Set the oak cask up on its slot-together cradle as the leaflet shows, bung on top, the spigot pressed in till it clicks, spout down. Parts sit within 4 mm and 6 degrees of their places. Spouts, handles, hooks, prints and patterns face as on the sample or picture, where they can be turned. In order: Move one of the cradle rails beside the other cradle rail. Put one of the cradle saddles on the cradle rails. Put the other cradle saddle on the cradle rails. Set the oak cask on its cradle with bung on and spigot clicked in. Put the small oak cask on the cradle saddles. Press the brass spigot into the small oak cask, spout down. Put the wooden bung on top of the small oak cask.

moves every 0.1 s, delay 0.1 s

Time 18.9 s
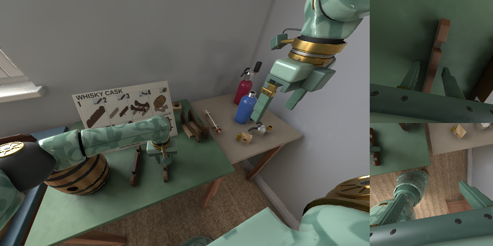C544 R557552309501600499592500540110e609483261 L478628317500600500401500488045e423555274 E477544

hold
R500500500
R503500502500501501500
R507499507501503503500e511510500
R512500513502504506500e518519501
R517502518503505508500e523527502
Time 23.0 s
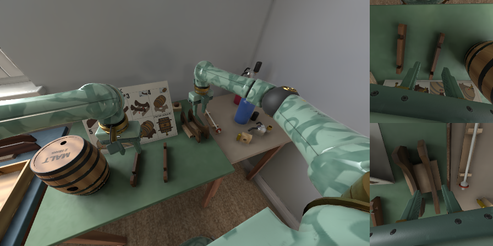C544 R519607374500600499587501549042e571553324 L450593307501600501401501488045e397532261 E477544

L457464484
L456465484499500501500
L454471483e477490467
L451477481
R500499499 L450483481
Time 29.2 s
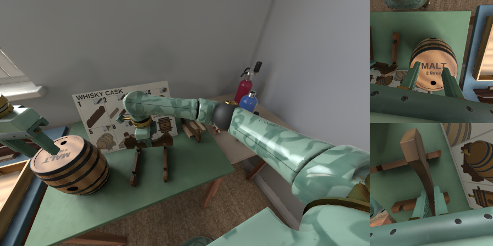C544 R461613329500600500488500599012e533562320 L408571291500600500401500489045e374523228 E477544

R499502500501499499500
R499505500e495506496
R498508500500498499500e496508496
R499511500
R500511500
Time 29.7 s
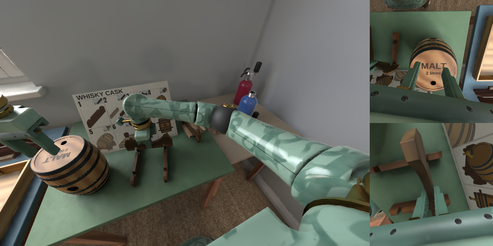C544 R460616329501600500486500599012e531564318 L408571291500600500401500489045e374523228 E477544

R501512500
R501514500
R500516500
R500518500
R500519499
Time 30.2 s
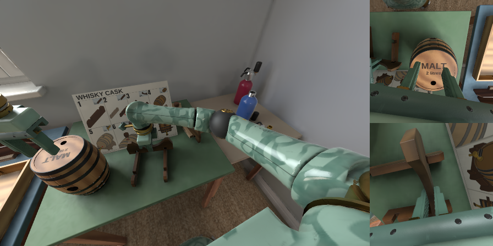C544 R460624329501600500485500599012e531568317 L408571291500600500401500489045e374523228 E477544

R500517499
R500515500
R500509500
R500505500
hold
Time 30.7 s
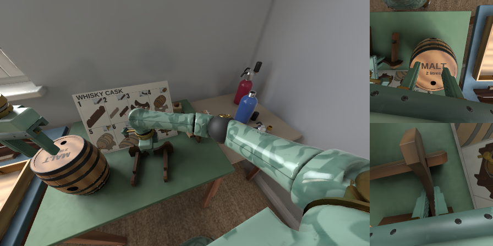C544 R460630329502600500486500599013e530572315 L408571291500600500401500489045e374523228 E477544

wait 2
R501504499
R501506499
R500508499500500500500
R500511499
R501511499
R501510500
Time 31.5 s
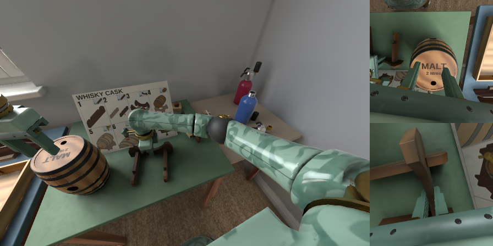C544 R460631329501600501486499599013e530572315 L408571291500600500401500489045e374523228 E477544

R501511500
hold
hold
R501506500
R500500499500500500529
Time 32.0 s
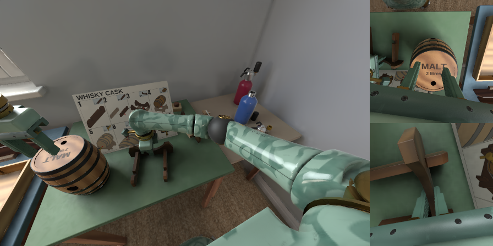C544 R460632329501600500486500599013e530573315 L408571291500600500401500489045e374523228 E477544

R500497499
hold
R501498500
hold
hold
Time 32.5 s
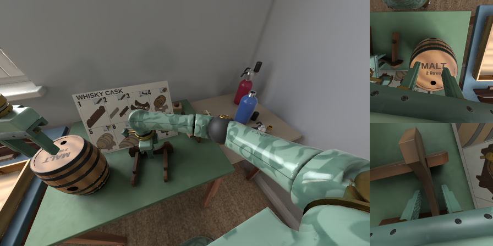C544 R460631329501600500486500599042e530573315 L408571291500600500401500489045e374523227 E477544

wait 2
R500494499
R500486499
R500473500
R501464500
R504463502500503500500
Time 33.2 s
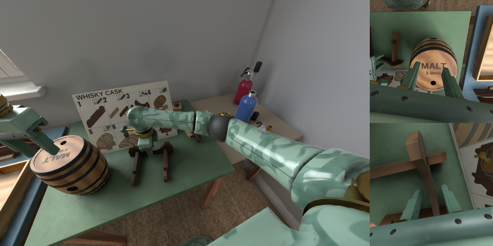C544 R460626329501600501486500599042e531570316 L408571291500600500401500489045e374523227 E477544

R508469506500507500500
R514478512500512500500
R518486517500516500500
R520490519499519500500
R521491520500519500500
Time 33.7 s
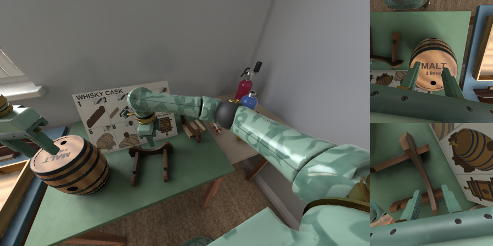C544 R465612334501600501502499600042e536561321 L408571291500600500401500489045e374523228 E477544

R523493520500519500500
R525494521500519500500
R526496521500519500500
R527497521500519500500
R527497521500519500500
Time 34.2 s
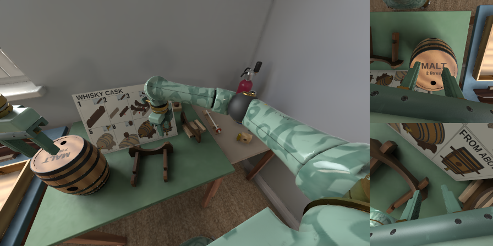C544 R477608344501600500536499593042e546557324 L408571291500600500401500489045e374523227 E477544

R528496522500519500500
R528497522500519500500
R528497521500519500500
R528497521501519500500
R528497521501519500500
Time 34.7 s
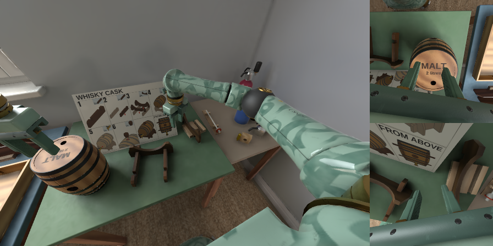C544 R492607356501600500565500576042e557555325 L408571291500600500401500489045e374523227 E477544

R527497521500518500500
R525497519500517501500e512500499
R519497514500513500500
R513499509500508500500
hold
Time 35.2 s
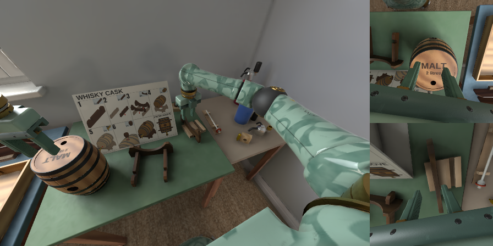C544 R504606366500600500585500552042e564554325 L408571291500600500401500489045e374523228 E477544

R502500501501501500500
R500499499
hold
R500500500
R500505500
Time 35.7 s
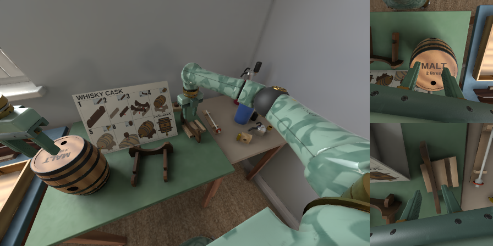C544 R506606367500600501587499549042e565553325 L408571291500600500401500489045e374523228 E477544

R501511499499500500500
R502521499
R502529499
R502532499
R501531500
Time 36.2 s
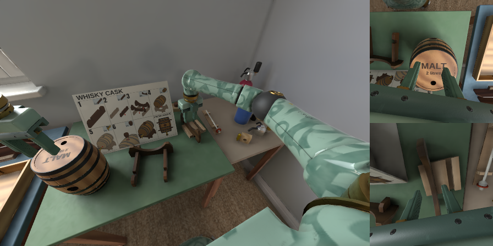C544 R506614367501600500587500549042e564558324 L408571291500600500401500489045e374523228 E477544

R501527500500500500500
R501523499
R500516499
R500510500
hold
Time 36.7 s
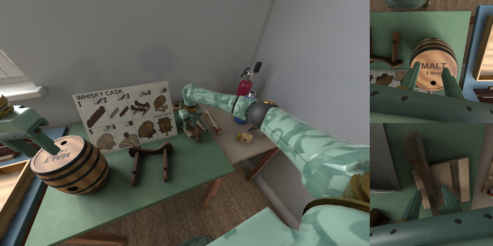C544 R507628367501600499587500549042e563564322 L408571291500600500401500489045e374523228 E477544

hold
hold
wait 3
R501499499
hold
R500499499
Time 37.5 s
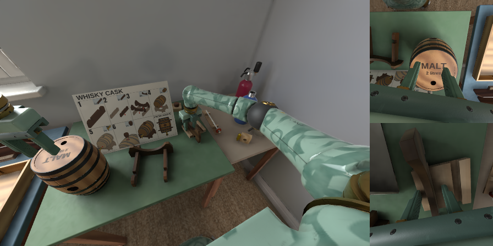C544 R507629367501600500587500549042e563565322 L408571291500600500401500489045e374523228 E477544

hold
R500499500500500500460
R500499500500500500460
R500499499500500500460
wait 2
R501500500
R501500500500500500466
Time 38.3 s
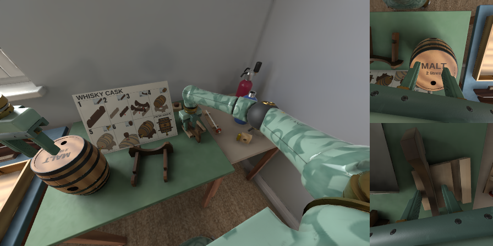C544 R507628367501600500587500549034e563565322 L408571291500600500401500489045e374523228 E477544

hold
R500499500
R500496500
R500492500
R500483499
R500475498
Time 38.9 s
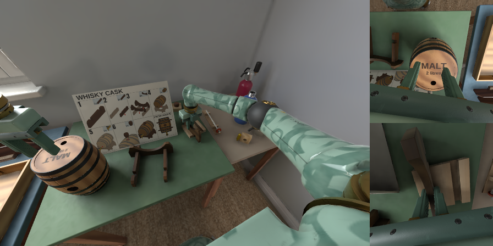C544 R507627367501600500587500549012e563564322 L408571291500600500401500489045e374523227 E477544

R501469494500498500500
R503467486499494499500
R507468475499489498500
R508471465499484498500
R502476460499482498500
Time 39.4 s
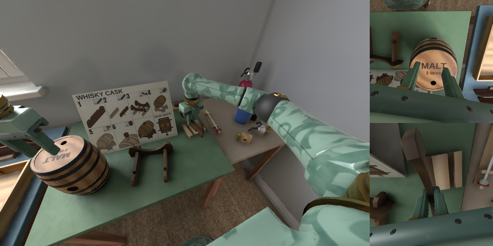C544 R508612362502600500583499556012e569557324 L408571291500600500401500489045e374523227 E477544

R493481459499481498500
R481488459499480499500
R472492460499480500500
R467495460499480501500
R466496460499480501500
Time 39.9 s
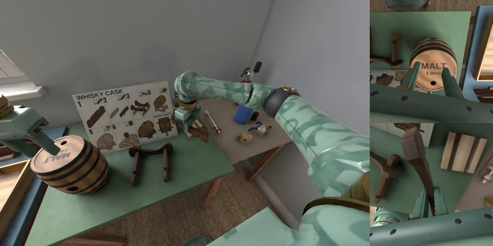C544 R503604342504600500559498581012e571553324 L408571291500600500401500489045e374523228 E477544

R467498461499481501500
R467500463500481501500
R466506465500481501500e468512499
R466510467499481501500
R466513468499481501500
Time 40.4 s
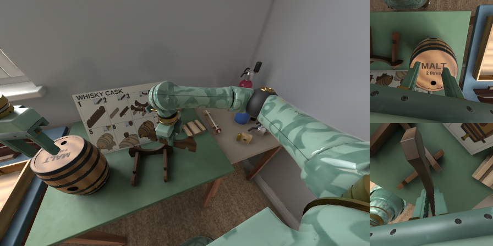C544 R485604322502600501527499596012e556555325 L408571291500600500401500489045e374523228 E477544

R466514468500481502500
R467514468500481502500
R470512471500483501500
R477509478500487501500e476514489
R485506486500491501500
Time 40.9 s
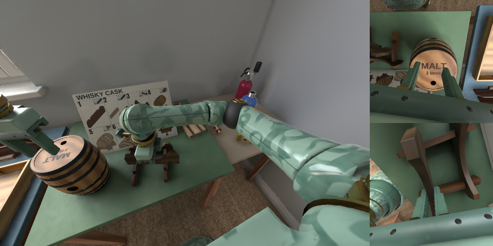C544 R468611306501600500494500600012e538563321 L408571291500600500401500489045e374523228 E477544

R493502493
hold
hold
hold
R501501500
R501503501500499499500
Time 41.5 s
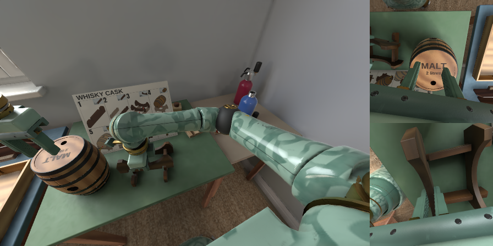C544 R464613302500600500486500599012e534566319 L408571291500600500401500489045e374523228 E477544

R501506501
R501509500
R501512500
R501513500
R500514500
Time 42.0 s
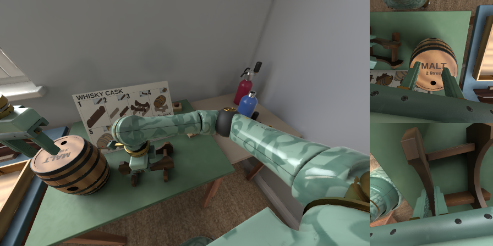C544 R464617303501600500485500599012e534568318 L408571291500600500401500489045e374523228 E477544

R500515499
R501517500
R501520500
R501520500
R501519500
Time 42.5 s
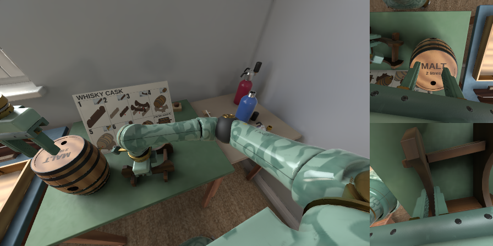C544 R464625303500600500485500599013e535574316 L408571291500600500401500489045e374523228 E477544

R500516500
R501512500
R501510500
R501510500
R501509500
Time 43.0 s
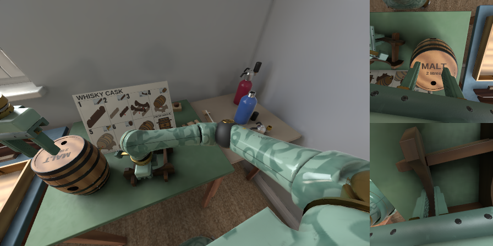C544 R464631303500600500485500599013e535577314 L408571291500600500401500489045e374523228 E477544

hold
hold
hold
R501503500
R501501500500500500529
hold
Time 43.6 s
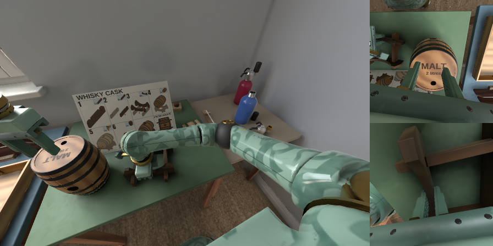C544 R464631303500600500485500599013e535577314 L408571291500600500401500489045e374523228 E477544

hold
R500499499
hold
hold
hold
R500494500e499500500 L507501503500500500497
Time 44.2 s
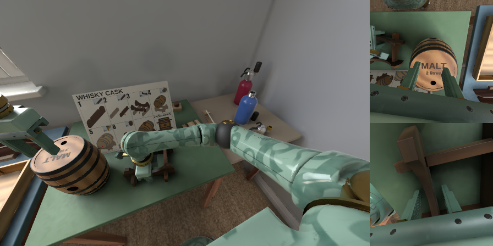C544 R464632302500600500485500599042e535578314 L408571291500600500401500489045e374523228 E477544

R500486500 L514502506
R501474500 L526505512
R502463500 L536507516
R509461503 L542508519
R517463507499500500500 L543510520501500499500
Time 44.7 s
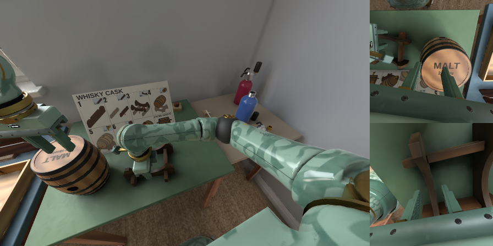C544 R464622303500600500485500599042e535572317 L417573296500600500401500489042e378522236 E477544

R529470513 L539516519
R539477518e539486512 L534524517
R546484522e547492509 L527533516500499500500
R549488523e551493505 L522540514
R551491524e553493502 L518544513
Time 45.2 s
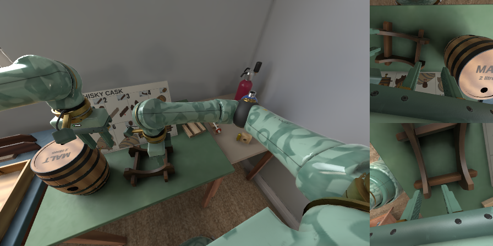C544 R480607310500600500486500599042e550562323 L436583306500600500401500488042e388526252 E477544

R551492524e552494497 L517545513501499500500
R551494524e551495494 L517544512
R551493524e549494490 L516540512
R550494523 L511531509
R546493521 L507520506
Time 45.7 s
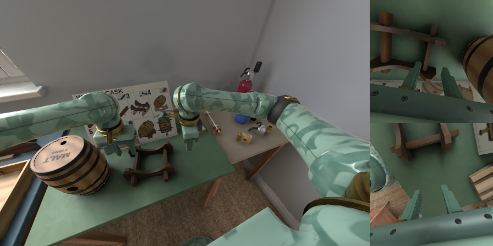C544 R506603323500600499485501599042e577559321 L445606312500600500401500487042e396540261 E477544

R535496516500500499500 L503510502
R522497511
R511498505
hold
hold
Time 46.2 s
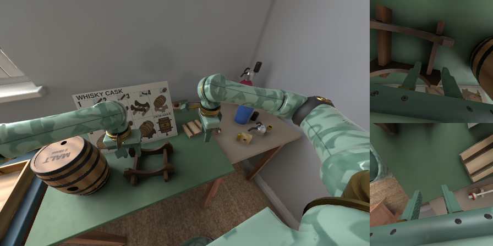C544 R521601330500600499485501599042e591556317 L447611314500600500401500487042e398544262 E477544

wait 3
R499500499
hold
hold
R500500500
hold
hold
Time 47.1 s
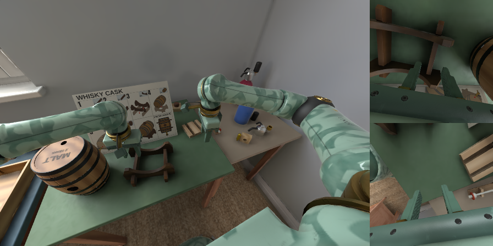C544 R521601330501600499485501599042e591556317 L447611314500600500401500487042e398544262 E477544

L500503499
L499508499
L499516499499499500500
L498522499
L498524500
L499523499
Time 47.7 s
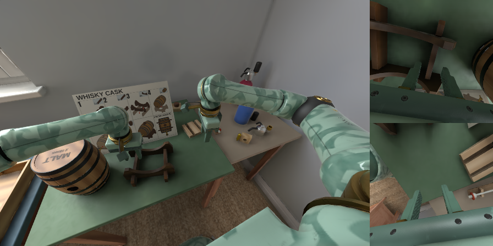C544 R521601330501600499485501599042e591556317 L447618314500600499401500486042e398548262 E477544

L500521499
L500518499
L500513499
L500508500
hold
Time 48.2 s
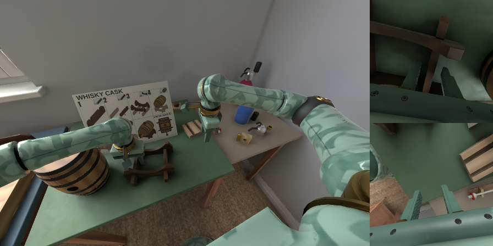C544 R521601330501600499485501599042e591556317 L446628314500600499401500486042e399554262 E477544

hold
hold
L500500499500500500460
L500500499500500500460
L500500499500500500469
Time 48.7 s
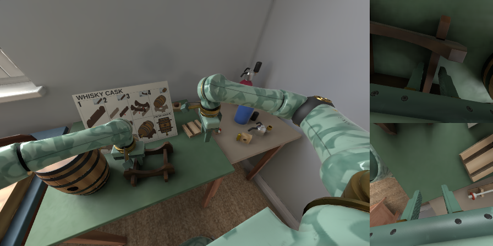C544 R521601330501600499485501599042e591556317 L446629314500600499401500486016e400555262 E477544

hold
hold
L500501500500500499500
L500503500500500498500
L500505500500500496500
L500507500501500495500
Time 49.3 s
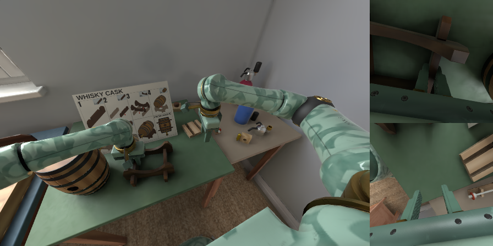C544 R521601330501600499485501599042e591557317 L446629314500600499401500486012e399555262 E477544

L499508499501500495500
L499509499500500495500
L499509499500500496500
hold
L500506499
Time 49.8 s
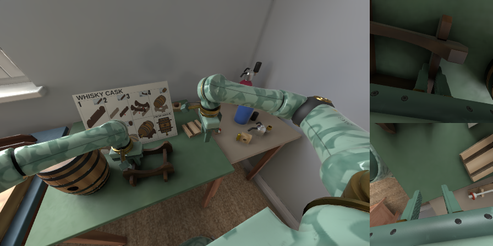C544 R521601330501600499485501599042e591557317 L446630314507600501401507486013e397557260 E477544

L500505499499500501500
L500504499499500503500
L501503499499500504500
L501501499499500504500
L501501499499500503500
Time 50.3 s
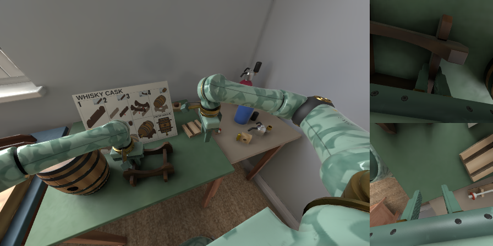C544 R521601330501600499485501599042e591557317 L446630314503600500401503486012e398556261 E477544

L501500499
L500500499499500502500
hold
hold
hold
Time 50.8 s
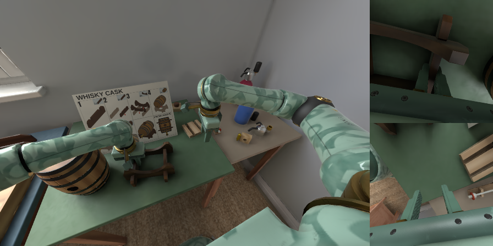C544 R521601330501600499485501599042e591556317 L446630314501600499401501486012e400556262 E477544

hold
hold
L500501499
hold
hold
hold
L500500499500500500530
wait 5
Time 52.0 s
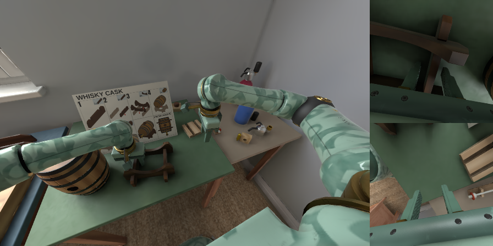C544 R521601330501600499485501599042e591556317 L446630314501600499401501486042e399556262 E477544

hold
hold
hold
L500499500
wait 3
L500490499
L500479499
L500466500
L500459500
